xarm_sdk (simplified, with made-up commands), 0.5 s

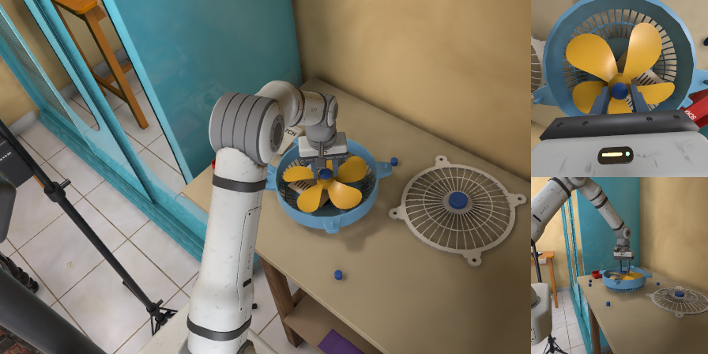R 583 208 100, 1 1 -100, -69 72 0, 37. Camera 20 -334 1095, 36 51 -78, 68 -72 -16
arm.set_servo_cartesian([582.9, 207.5, 99.7, 180.0, 0.6, -136.2])
arm.set_gripper_position(290)

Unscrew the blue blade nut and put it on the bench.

arm.set_servo_cartesian([583.0, 207.3, 100.2, 180.0, 0.7, -136.1])
arm.set_gripper_position(4)
